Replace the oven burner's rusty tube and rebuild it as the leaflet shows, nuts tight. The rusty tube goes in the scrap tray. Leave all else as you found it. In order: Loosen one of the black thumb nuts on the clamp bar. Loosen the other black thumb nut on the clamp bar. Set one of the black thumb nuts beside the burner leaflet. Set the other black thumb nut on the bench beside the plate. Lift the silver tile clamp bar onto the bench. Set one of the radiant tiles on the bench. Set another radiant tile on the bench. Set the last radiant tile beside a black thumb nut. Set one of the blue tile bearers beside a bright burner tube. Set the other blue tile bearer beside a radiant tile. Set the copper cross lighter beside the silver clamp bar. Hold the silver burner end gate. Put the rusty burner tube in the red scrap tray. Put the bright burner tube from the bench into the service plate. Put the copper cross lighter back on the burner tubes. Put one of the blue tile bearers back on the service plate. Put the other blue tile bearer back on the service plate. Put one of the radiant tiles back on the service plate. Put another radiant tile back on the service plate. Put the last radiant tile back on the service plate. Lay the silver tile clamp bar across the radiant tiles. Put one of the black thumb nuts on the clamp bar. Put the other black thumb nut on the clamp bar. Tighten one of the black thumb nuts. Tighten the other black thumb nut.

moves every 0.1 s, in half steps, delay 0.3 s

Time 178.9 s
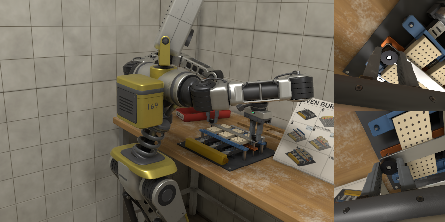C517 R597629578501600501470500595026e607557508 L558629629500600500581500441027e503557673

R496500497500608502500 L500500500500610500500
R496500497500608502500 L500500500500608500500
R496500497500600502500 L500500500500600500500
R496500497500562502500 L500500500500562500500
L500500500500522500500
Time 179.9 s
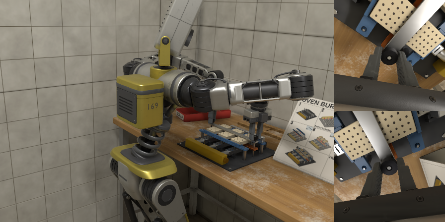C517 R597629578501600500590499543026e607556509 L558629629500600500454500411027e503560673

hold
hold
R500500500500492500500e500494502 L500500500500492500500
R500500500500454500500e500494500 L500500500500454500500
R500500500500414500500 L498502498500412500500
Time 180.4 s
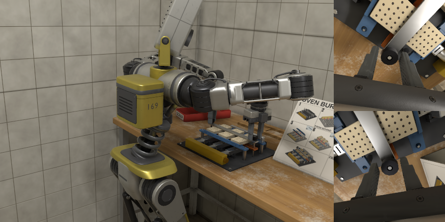C517 R597629578500600500590500544037e607556509 L558629629500600500454500411037e503560673

R500500500500396500500 L500500498500394500500e500490498
R500500500500392500500 L500500500500392500500
R500500500500392500500e500500498 L500500502500392500500
R500500500500392500500 L500500500500392500500
R500500500500390500500 L500500500500392500500
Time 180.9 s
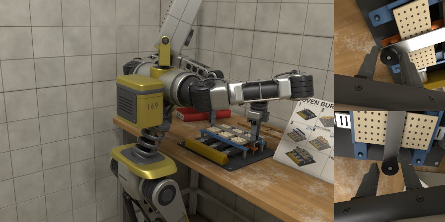C517 R597629578500600500535500594037e607556509 L558629629500600500528500404037e503558673

R500500498500392500500e500502498 L500500500500392500500e500490498
R500500500502392500500 L500500500500392500500
R500500500502392500500 L500500500500392500500
R500500500500392500500e500500500 L500500500500392500500
R500500500500392500500 L500500500500392498500
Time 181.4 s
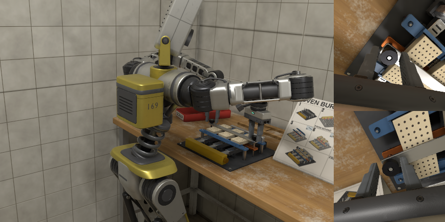C517 R597629578500600500437500578037e607557508 L558629629500600500597500475037e504556672

R500500502500392500500 L500500500500392498500e501486496
R500500500500392500500 L500500500500392500500
R500500500500392500500 L500498500500392500500
R500500500500392500500e500500500 L500500500500392500500
R500500500500392500500 L500500500500392500500
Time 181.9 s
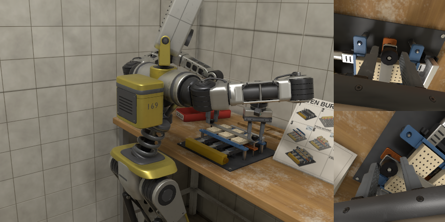C517 R597629578500600500401500485037e608558508 L558629629500600500571500571037e504554672

R500500500500392500500 L500500500500392500500
R500500500500392500500e500500502 L500500500500392500500e501486496
R500500500500392500500 L500500500500392500500
R500500500500392500500 L500500500500392500500
R500500498498392500500 L500500500500392500500
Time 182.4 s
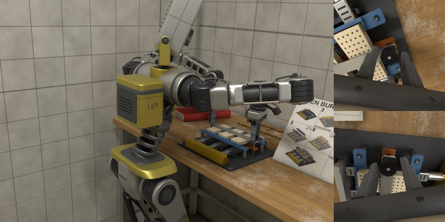C517 R597629578500600500463500407037e608558508 L558629629500600500475500597037e504552671

R500500500500392500500e500498502 L500500500500392500500e501484494
R500500500500390500500 L500500500500392500500
R500500500500390500500 L500500498500392500500
R500500500500392500500 L500500500500392500500
R500500500500392500500e500498502 L500500500500392500500
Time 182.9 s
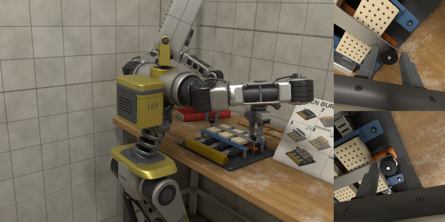C517 R597629578500600500561500421037e608559508 L558629629500600500404500528037e504548670

R500500500500400500500 L498500500500398500500
R500500500500438500500 L500500500500438500500
L500500500500480500500
L500500500
R500500500500500500463 L500500500500500500463
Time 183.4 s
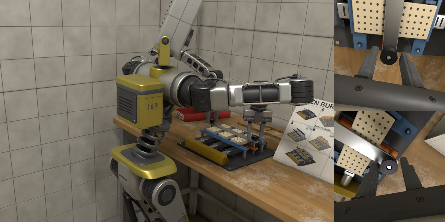C517 R597629578500600500600500498037e608560508 L558629629500600500418500443037e505545668

hold
hold
hold
R500500500500508500500 L500500500500508500500
R500500500500546500500 L500500500500546500500e498498502
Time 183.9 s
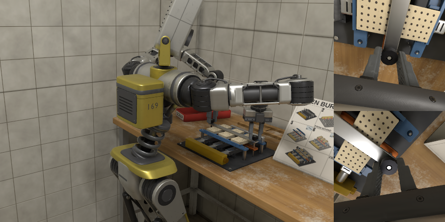C517 R597629578500600500600500499026e608560508 L558629629500600500419500441027e505545668

R500500500500588500500 L500500500500588500500
R500500500500604500500 L500500500500604500500
R500500500500608500500e499496504 L500500500500608500500
R502500500500608500500 L500500500500608500500
R502500498500608500500 L500500500500608500500
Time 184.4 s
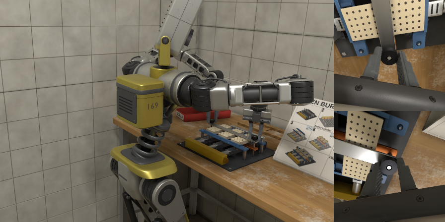C517 R597629578500600500585500447026e608560508 L558629629500600500400500493027e505547669

R502500498500610500500e498492500 L500500500500608500500
R502500498500610500500 L500500500500608500500e497508504
R503500496500608500500 L500500500500608500500
R503500496500608500500 L500500500500608500500
R503500494498610500500 L500500500500608500500
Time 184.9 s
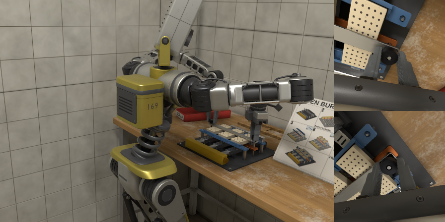C517 R596629578500600500497500400026e608558509 L558629629500600500443500582027e504551671

R503500494498610500500 L500500500500608500500
R503500494498608500500 L500500500500608500500e500506502
R501500492498608500500 L500500500500610500500
R501500492498610500500e498492498 L500500500500610500500
R499500492498610500500e498492500 L500500500500608500500
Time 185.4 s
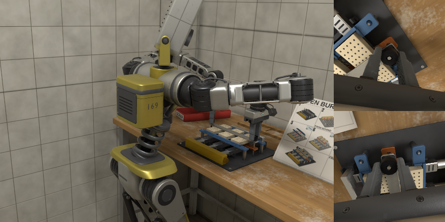C517 R597629579500600501412500452026e608558509 L558629629500600500542500591027e504554672

R499500492498608502500e498494500 L500500500500608500500
R499500492498608502500 L500500500500608500500
R497500493498608502500 L500500500500608500500e500504502
R497500493498608502500 L500500500500608500500
R497500493498608502500 L500500500500608500500
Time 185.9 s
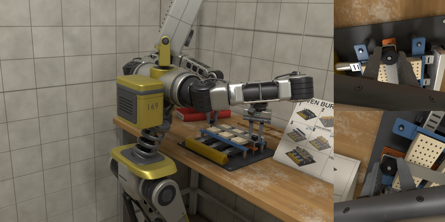C517 R597629579500600501414500551026e607557509 L558629629500600500600500510027e503556672

R497500493498608502500 L500500500500608500500
R497500495500608502500 L500500500500608500500e500502500
R495500495500608502500e498492500 L500500500500608500500
R497500495500608502500 L500500500500608500500
R496500497500608502500 L500500500500610500500
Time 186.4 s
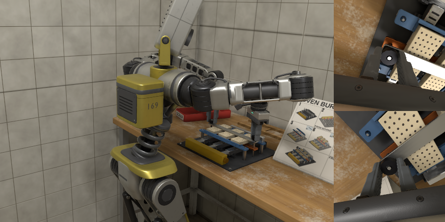C517 R597629578501600500500500600026e607557509 L558629629500600500559500419027e503558673

R496500497500610502500 L500500500500610500500
R496500497500602502500e500494500 L500500500500600500500e498502500
R496500497500562502500 L500500500500562500500
hold
hold
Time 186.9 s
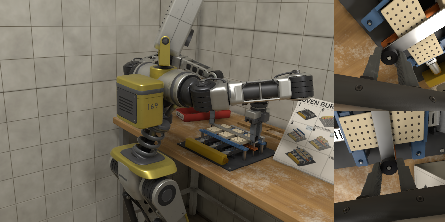C517 R597629578501600500585500552026e607555509 L558629629500600500463500407027e503559673

R498500500500500500500 L500500500500500500500
hold
hold
R498500500500500500511 L500500500500500500510
hold
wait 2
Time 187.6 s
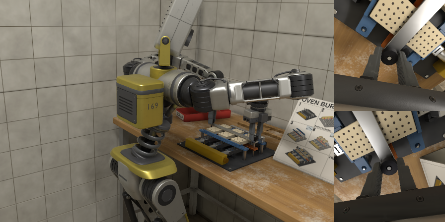C517 R597629578501600500590500544029e607555509 L558629629500600500454500411027e503559673

R500500500500492500500 L500500500500492500500
R500500500500454500500 L500500500500454500500
R500500500500412502500 L500500500500414500500
R500500500500394502500 L500500500500396500500
R500500500500392500500e500500498 L500500500500392500500e500490498
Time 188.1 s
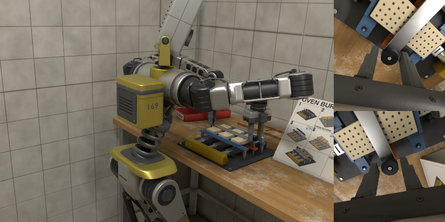C517 R597629578501600500587500550037e607555509 L558629629500600500461500408037e503559673

R500500498500392500500 L498500500500392500500
R500500500500392500500 L498498500500392500500
R500500500500392500500e500500498 L500498500500392500500
R500500500500392500500 L502500500500392500500
R500500500502392500500 L500500498500392500500e500488498
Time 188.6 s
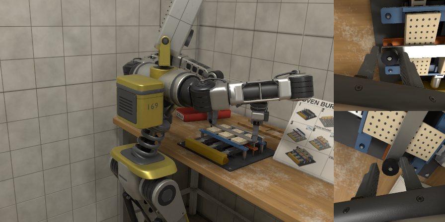C517 R597629578500600500504500600037e607557509 L558629629500600500556500417037e503558673

R500500500500392500500 L500500500500392500500
R500498500500392500500 L500500500500392498500
R500500502500392500500e500496498 L500500500500392498500
R500502500500392500500 L500500500500392500500
R500500500500392500500 L500500500500390500500
